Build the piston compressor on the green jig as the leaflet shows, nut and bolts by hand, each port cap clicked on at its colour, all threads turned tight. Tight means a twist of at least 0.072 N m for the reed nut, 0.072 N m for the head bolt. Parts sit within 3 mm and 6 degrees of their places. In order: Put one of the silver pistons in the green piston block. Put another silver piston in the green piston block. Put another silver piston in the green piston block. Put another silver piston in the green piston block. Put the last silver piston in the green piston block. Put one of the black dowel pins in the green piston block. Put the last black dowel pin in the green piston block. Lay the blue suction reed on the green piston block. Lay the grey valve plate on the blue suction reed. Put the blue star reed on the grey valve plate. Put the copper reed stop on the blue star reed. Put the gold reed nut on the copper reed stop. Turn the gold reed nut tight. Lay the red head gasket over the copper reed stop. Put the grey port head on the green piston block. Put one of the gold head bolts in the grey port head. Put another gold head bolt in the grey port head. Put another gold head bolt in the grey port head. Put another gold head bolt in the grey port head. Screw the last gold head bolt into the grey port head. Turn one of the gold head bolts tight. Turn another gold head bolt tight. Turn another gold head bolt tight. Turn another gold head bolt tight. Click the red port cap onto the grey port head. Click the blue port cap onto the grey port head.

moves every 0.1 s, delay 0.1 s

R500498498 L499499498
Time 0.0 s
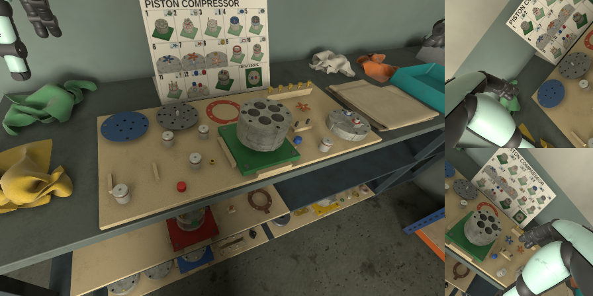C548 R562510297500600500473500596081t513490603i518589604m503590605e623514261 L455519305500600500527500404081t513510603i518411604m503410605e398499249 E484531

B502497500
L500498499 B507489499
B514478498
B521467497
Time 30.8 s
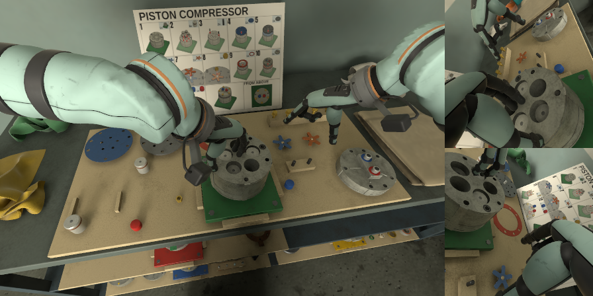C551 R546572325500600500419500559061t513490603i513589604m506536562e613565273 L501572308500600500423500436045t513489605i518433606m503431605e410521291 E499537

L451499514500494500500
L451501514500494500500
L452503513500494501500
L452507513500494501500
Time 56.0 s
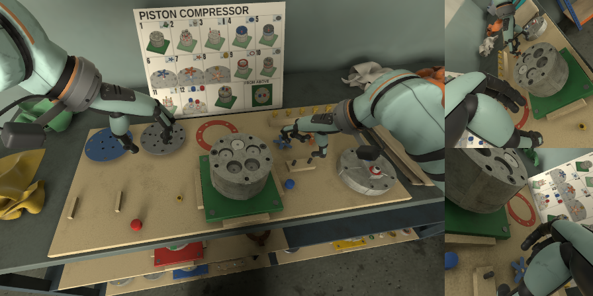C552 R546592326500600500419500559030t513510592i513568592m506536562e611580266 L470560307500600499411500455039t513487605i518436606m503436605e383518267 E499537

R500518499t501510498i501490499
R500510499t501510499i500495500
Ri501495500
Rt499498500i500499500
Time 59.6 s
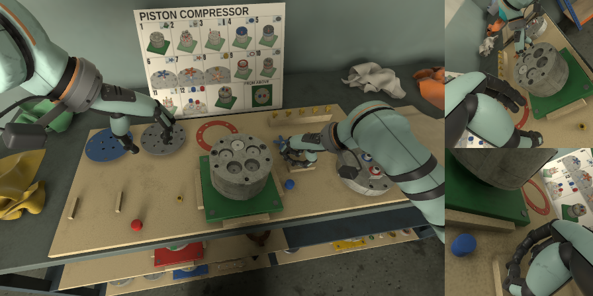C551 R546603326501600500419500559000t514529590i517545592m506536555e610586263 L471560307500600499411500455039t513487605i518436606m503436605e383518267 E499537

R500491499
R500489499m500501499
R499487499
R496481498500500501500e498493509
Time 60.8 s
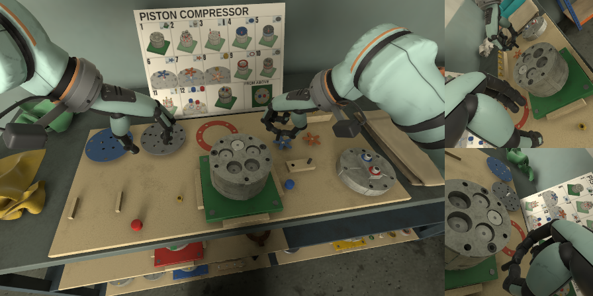C551 R527571322500600500419500559000t514529590i517545592m506537553e605565282 L471560307500600499411500455039t513487605i518436606m503436605e383519267 E499537

R452497489e465496523
R453501489e464500519
R456504490e464502516
R465503492e471503511
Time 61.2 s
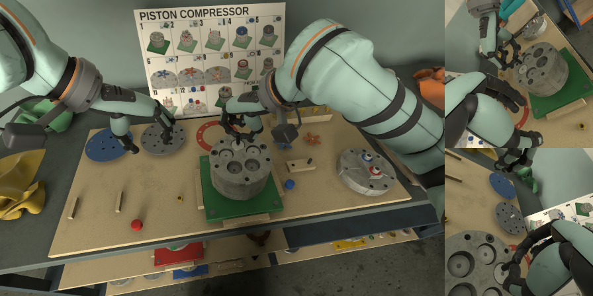C551 R506570318500600500419500559000t514529590i517545592m506537553e590561292 L471560307500600499411500455039t513487605i518436606m503436605e383519267 E499537

R475503493e478504507
R487501496
R497499498
hold
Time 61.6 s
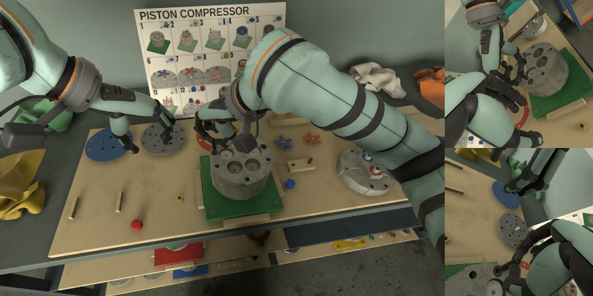C552 R497571316500600500419500559000t514529590i517545592m506537553e581561296 L471560307500600499411500455039t513487605i518436606m503436605e383518267 E499537

hold
Rt502506497i500493496m500501500
hold
hold
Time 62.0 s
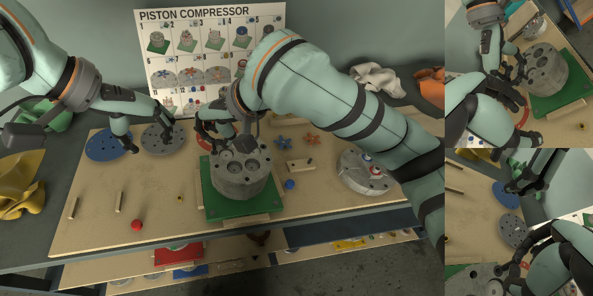C552 R497571316500600500419500559000t515529590i517545592m506538553e581562296 L471560307500600499411500455039t513487605i518436606m503436605e383518267 E499537

R502499499
hold
R501498499
hold
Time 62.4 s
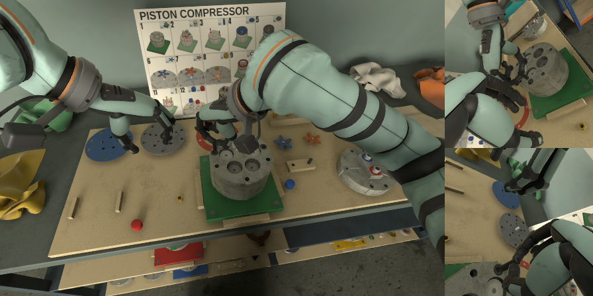C552 R497571316500600500419500559000t515529590i517544592m506538553e581562296 L471560307500600499411500455039t513487605i518436606m503436605e383518267 E499537

hold
R501501500502500504500
R501504500503500507500
R501504499502500505500
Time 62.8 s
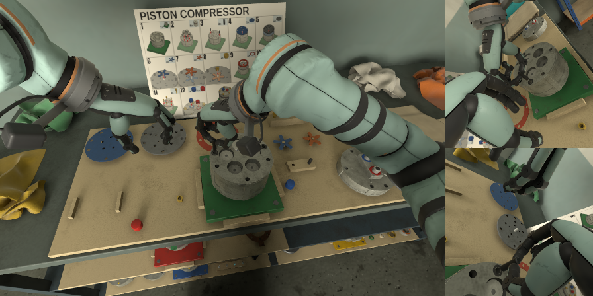C552 R497572316496600502419496559000t515529590i517544592m506538553e582563295 L471560307500600499411500455039t513487605i518436606m503436605e383518267 E499537

R501502499
R500503499
R500504499
R501504499
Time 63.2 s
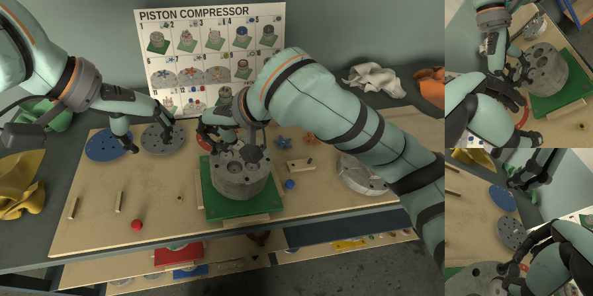C552 R497574316493600503420493559000t515529590i517544592m506538553e583568293 L471560307500600499411500455039t513487605i518436606m503436605e383518267 E499537

R501503499
hold
R500500498
hold
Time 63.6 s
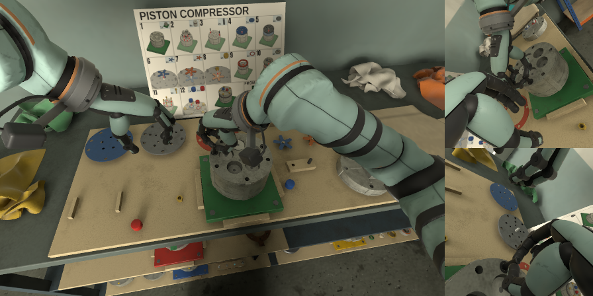C552 R497576316493600503420493559000t515529590i517544592m506538553e583569293 L471560307500600499411500455039t513487605i518436606m503436605e383518267 E499537

hold
R501501499
R501504499t501505498i500495497
Rt500502499i500498499
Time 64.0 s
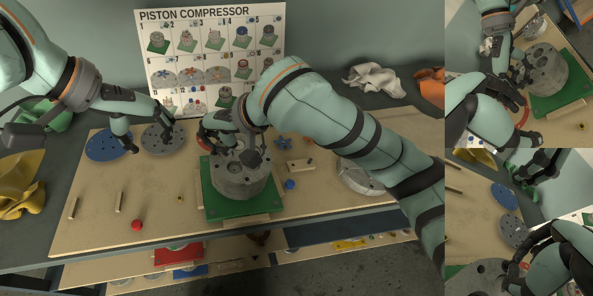C552 R497577316493600503420493559000t515529590i517544592m506538553e583570292 L471560307500600499411500455039t513487605i518436606m503436605e383518267 E499537

R500500499t500499500i500501500
Rt500498500
Rt500498500i500502500
Rt500497500i500502500
